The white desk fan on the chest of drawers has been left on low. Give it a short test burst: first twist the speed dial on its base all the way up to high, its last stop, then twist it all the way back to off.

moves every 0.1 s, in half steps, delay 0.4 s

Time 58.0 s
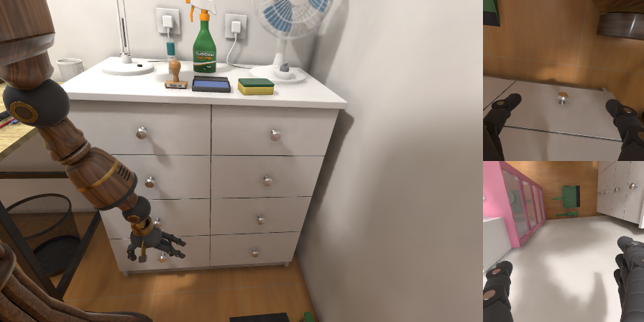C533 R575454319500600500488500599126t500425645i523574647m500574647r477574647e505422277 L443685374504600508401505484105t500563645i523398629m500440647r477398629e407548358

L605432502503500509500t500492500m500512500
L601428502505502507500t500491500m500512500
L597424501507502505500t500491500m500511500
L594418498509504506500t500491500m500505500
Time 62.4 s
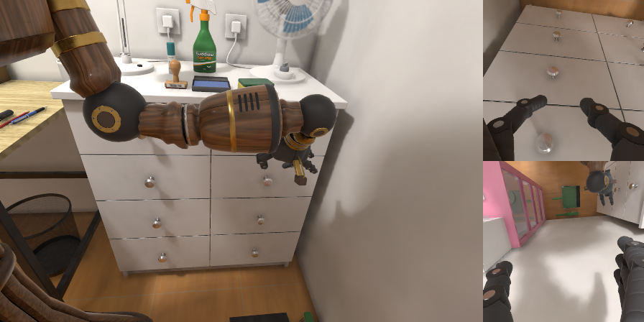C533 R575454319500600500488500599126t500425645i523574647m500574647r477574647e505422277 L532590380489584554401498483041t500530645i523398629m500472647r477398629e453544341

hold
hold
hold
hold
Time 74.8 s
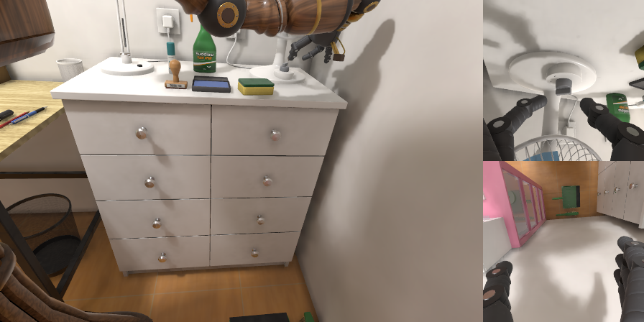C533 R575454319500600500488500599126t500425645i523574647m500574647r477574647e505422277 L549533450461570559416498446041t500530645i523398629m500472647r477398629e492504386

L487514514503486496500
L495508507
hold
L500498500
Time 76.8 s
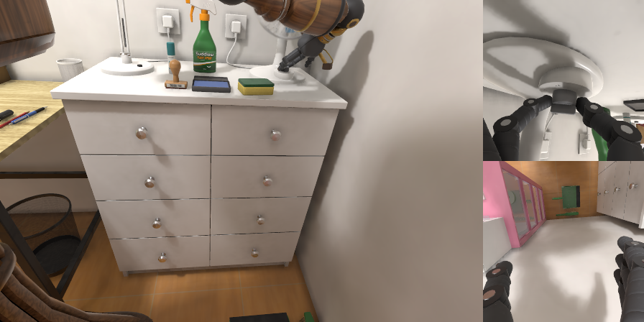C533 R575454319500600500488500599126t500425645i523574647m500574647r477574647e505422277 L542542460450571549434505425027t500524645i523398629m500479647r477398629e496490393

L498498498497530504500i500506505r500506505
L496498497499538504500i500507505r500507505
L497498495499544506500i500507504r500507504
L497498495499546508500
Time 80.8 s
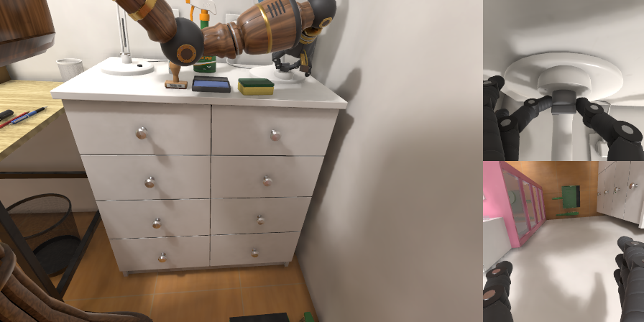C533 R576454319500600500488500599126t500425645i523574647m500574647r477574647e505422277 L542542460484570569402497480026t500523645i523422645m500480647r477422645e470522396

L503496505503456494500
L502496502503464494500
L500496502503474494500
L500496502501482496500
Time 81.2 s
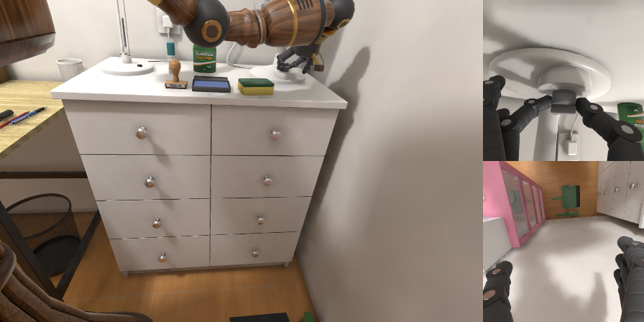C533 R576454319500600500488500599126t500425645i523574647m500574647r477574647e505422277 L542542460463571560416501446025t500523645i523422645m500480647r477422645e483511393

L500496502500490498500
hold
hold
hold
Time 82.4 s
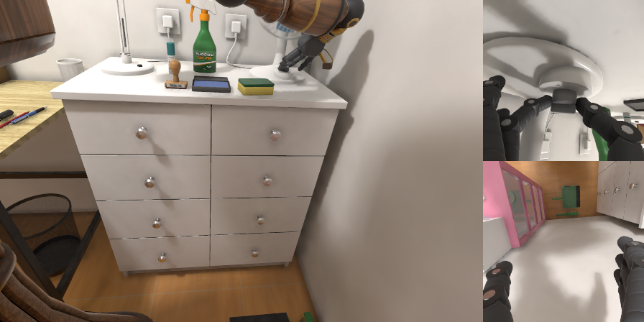C533 R576454319500600500488500599126t500425645i523574647m500574647r477574647e505422277 L542541460450571549433505426027t500524645i523422645m500479648r477422645e495491393

L496500497497536504500t500502501i500483489m500497500r500483489
L494500497497544506500i500484489r500484489
L495498495499548506500i500488491r500488491
L495500495499548506500
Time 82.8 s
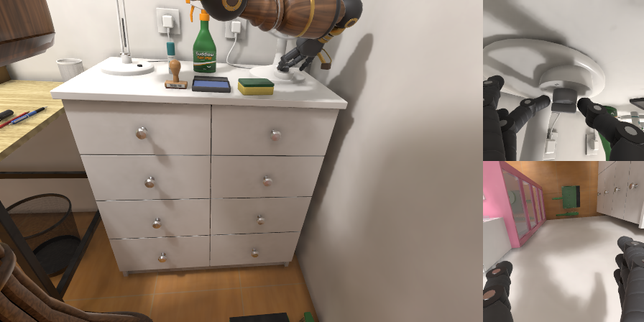C533 R576454319500600500488500599126t500425645i523574647m500574647r477574647e505422277 L543541461454571554427504432036t500528644i523419644m500474647r477419644e492497393

L496500497499546506500i500496497r500496497
L496500499499546508500
L494500499501546506500i500499499r500499499
L494500501501542504500
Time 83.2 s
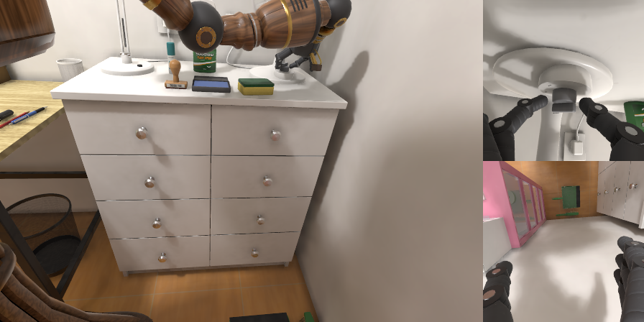C533 R575454319500600500488500599126t500425645i523574647m500574647r477574647e505422277 L542541460472571565408500461039t500529645i523401632m500472647r477401632e480514393

L496500499499536506500
L498500500499528504500i500497497r500497497
L498500500500520502500
L498500500500510502500
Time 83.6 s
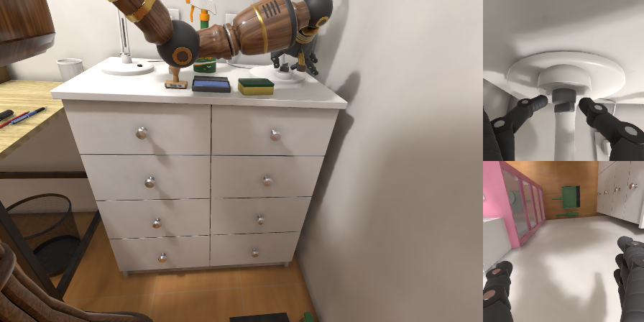C533 R576454319500600500488500599126t500425645i523574647m500574647r477574647e505422277 L542541460494570571400496495039t500529645i523398630m500472647r477398630e467523396

hold
hold
L500498500
Lt500497500i500498498m500502500r500498498
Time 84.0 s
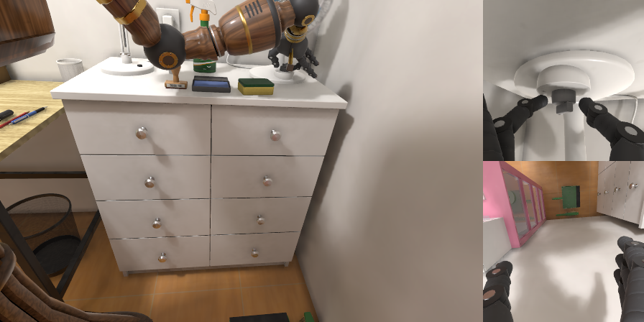C533 R575454319500600500488500599126t500425645i523574647m500574647r477574647e505422277 L541541460506570571401493515039t500529645i523400631m500472647r477400631e458526400

L500498500500502500500t500494500m500506500
L498498500502504500500
L498500500502504500500t500494500m500506500
Lt500494500m500506500
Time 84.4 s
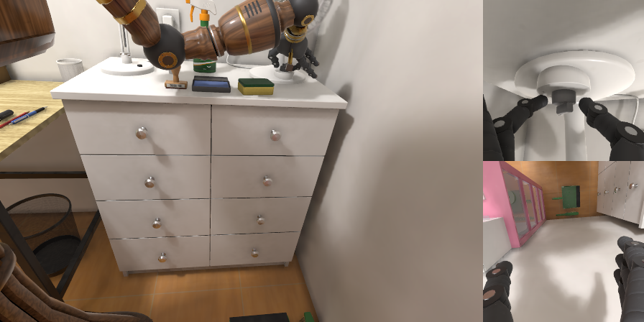C533 R576454319500600500488500599126t500425645i523574647m500574647r477574647e505422277 L541541460506570571401493515039t500529645i523400631m500473647r477400631e458526400

Lt500498499m500502499
Lt500495498i500498498m500507497r500498498
L500500500498492498500t500492497i500501501m500512496r500501501
L502498500498482498500t500490497i500505504m500514496r500505504
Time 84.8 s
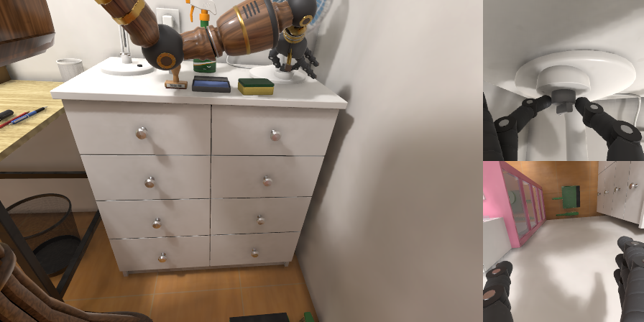C533 R575454319500600500488500599126t500425645i523574647m500574647r477574647e505422277 L541541460507569572402492517028t500523646i523400632m500478647r477401632e457527401

L504498501499468496500t500491497i500506505m500513496r500506505
L504498501501456494500i500506505m500513496r500506505
L504498501501452494500i500505504r500505504
L504498501501450494500t500491497i500504503r500504503
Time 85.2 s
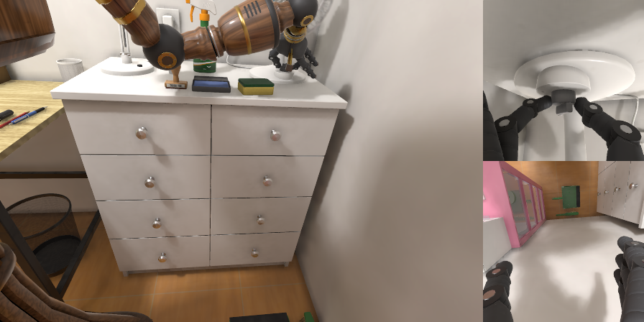C533 R575454319500600500488500599126t500425645i523574647m500574647r477574647e505422277 L541542460505570571401493513026t500522645i523402633m500479646r477402633e458526400

L504498501501450494500
L504498503501450492500
L504498503501454492500
L504498503501460494500
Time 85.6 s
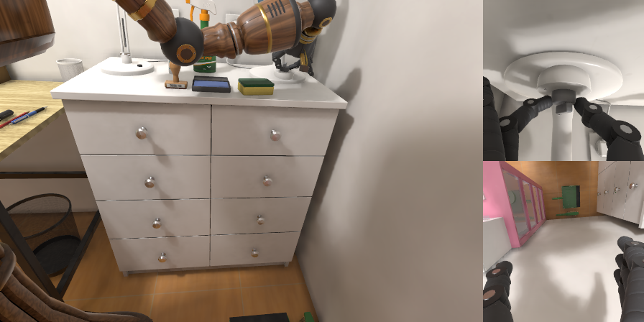C533 R576454319500600500488500599126t500425645i523574647m500574647r477574647e505422277 L542541460484570569402497480025t500522645i523409639m500480647r477409639e470522396

L502498502503468496500
L502500502503478496500
L502500500500488498500
hold
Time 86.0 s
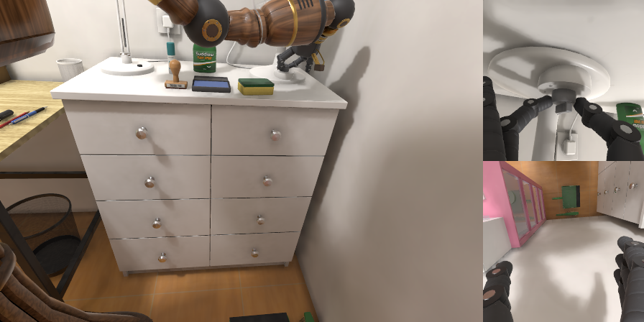C533 R576454319500600500488500599126t500425645i523574647m500574647r477574647e505422277 L542541460463571560416502446025t500522645i523410640m500479647r477410640e483511393

L500500500
hold
hold
hold
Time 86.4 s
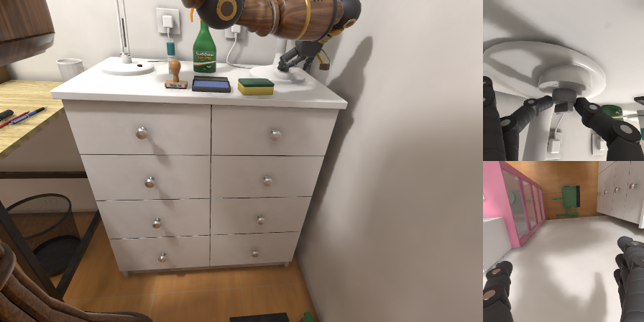C533 R575454319500600500488500599126t500425645i523574647m500574647r477574647e505422277 L542541460455571555425503434024t500522645i523410640m500480646r477410640e490501393

L500498500t500494498i500501500m500509497r500501500
L500498498t500498499i500501500m500503499r500501500
L502496498t500501500i500499500m500499500r500499500
L503496496t500502500i500501501m500498500r500501501
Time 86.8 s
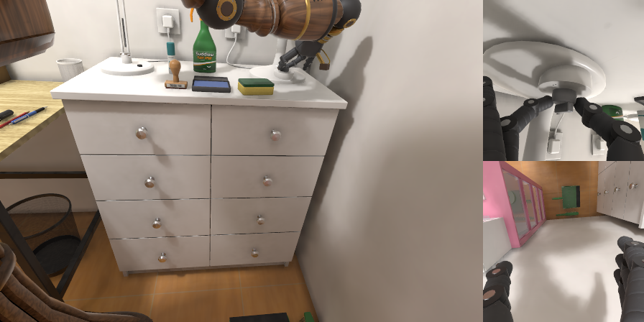C533 R575454319500600500488500599126t500425645i523574647m500574647r477574647e505422277 L542541460456571555425503434024t500522645i523410640m500480646r477410640e490501393

L503492492500504500500t500503500m500497500
L504488489502508502500t500504500i500499500m500495500r500499500
L508480479503514505500t500512500i500492494m500487500r500492494
L513472464505520505500t500514500i500490492m500486500r500493495
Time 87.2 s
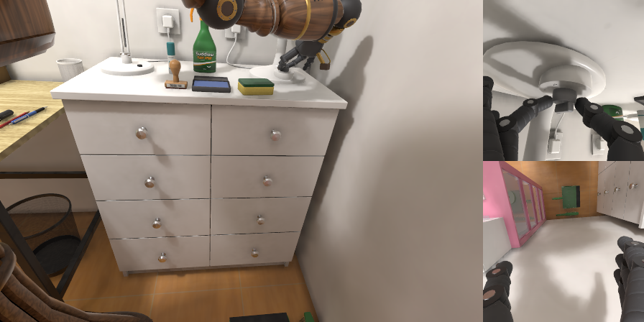C533 R575454319500600500488500599126t500425645i523574647m500574647r477574647e505422277 L542541460456571555425503434027t500524645i523411640m500479647r477411640e490501393

L516464444505526507500
L515460429505530509500r500491492
L514456423506532511500
L514456423506532511500i500495496r500493494
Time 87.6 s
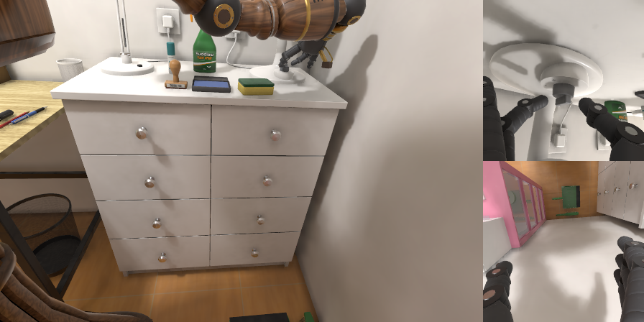C533 R576454319500600500488500599126t500425645i523574647m500574647r477574647e505422277 L544538456459569559419503441043t500531645i523409639m500470647r477409639e489505391

L511464437505524507500m500499500
L508476457505516505500
L504488478503508505500i500496497r500496496
Li500496497
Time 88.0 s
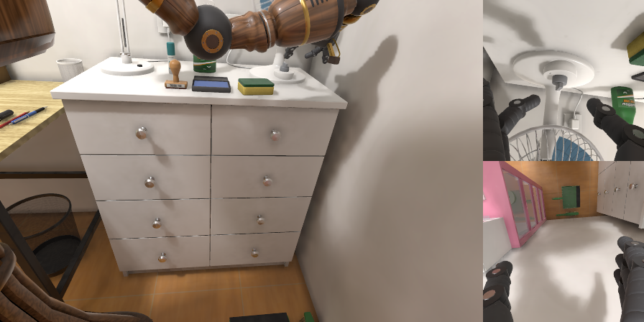C533 R575454319500600500488500599126t500425645i523574647m500574647r477574647e505422277 L548528441470564571408499462059t500539645i523406637m500463647r477404635e486515382

Li500496497r500497497
L500500502500500500500i500496496r500497498
Li500496496
hold
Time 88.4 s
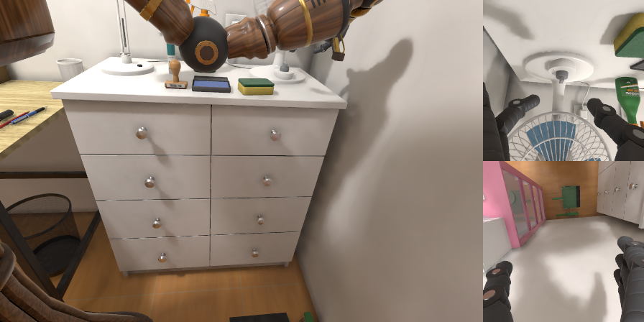C533 R575454319500600500488500599126t500425645i523574647m500574647r477574647e505422277 L549524433476561575404497472059t500539645i523403634m500462647r477400631e485520375

hold
hold
hold
hold
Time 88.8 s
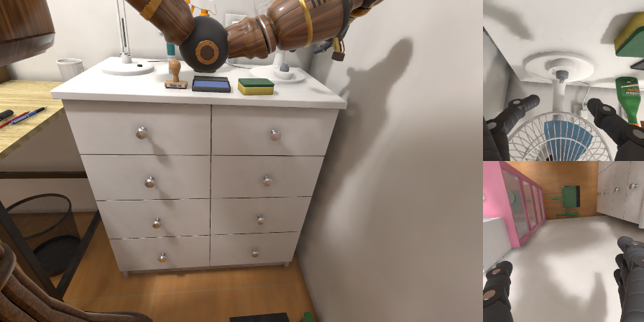C533 R575454319500600500488500599126t500425645i523574647m500574647r477574647e505422277 L549524433476561575404497472059t500539645i523399630m500462647r477398630e485519375

hold
hold
hold
hold
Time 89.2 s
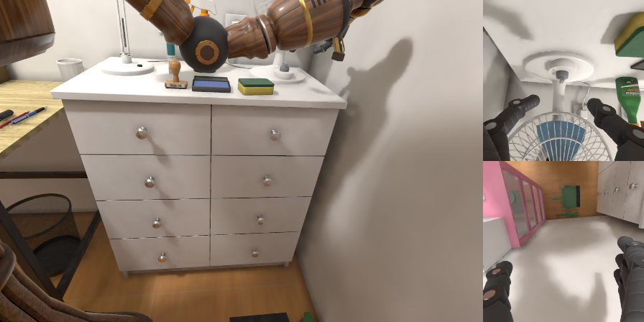C533 R576454319500600500488500599126t500425645i523574647m500574647r477574647e505422277 L549524433476561575404497472059t500539645i523398629m500462647r477398629e485519375

hold
hold
hold
hold
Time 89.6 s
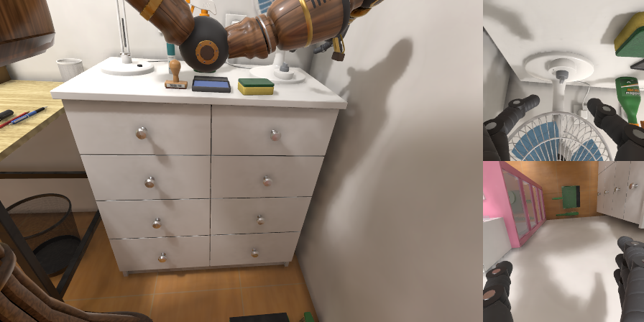C533 R575454319500600500488500599126t500425645i523574647m500574647r477574647e505422277 L549524433476561575404497472059t500539645i523398629m500462647r477398629e485519375

hold
hold
hold
hold
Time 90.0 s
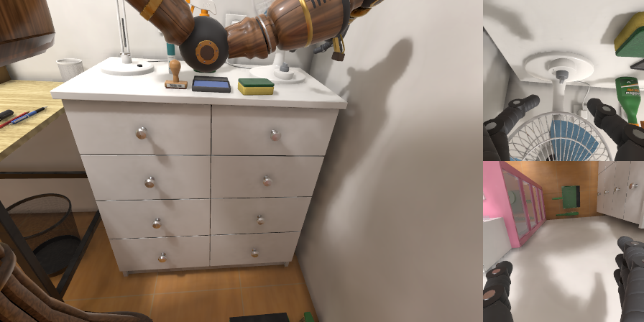C533 R575454319500600500488500599126t500425645i523574647m500574647r477574647e505422277 L549524433476561575404497472059t500539645i523398629m500462647r477398629e485519375

hold
hold
hold
hold
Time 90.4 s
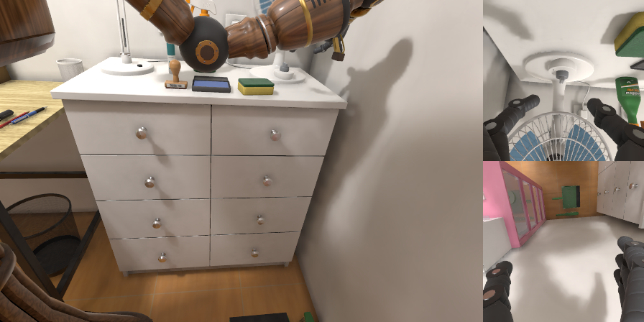C533 R575454319500600500488500599126t500425645i523574647m500574647r477574647e505422277 L549524433476561575404497472059t500539645i523398629m500462647r477398629e485519375

done
